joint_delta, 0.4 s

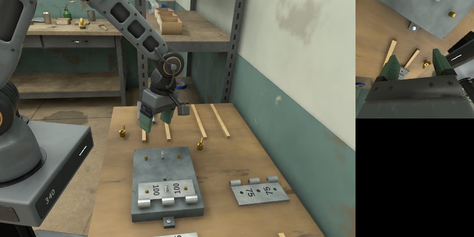R joints -30 23 114 3 53 62, 387 196 938, -17 -5 -98, -55 -82 14, 76. Torso joints 503. Base. Camera 506 -398 1319, -8 85 -52, 99 11 3

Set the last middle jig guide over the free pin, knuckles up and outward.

R370583376554582847500 B500500500
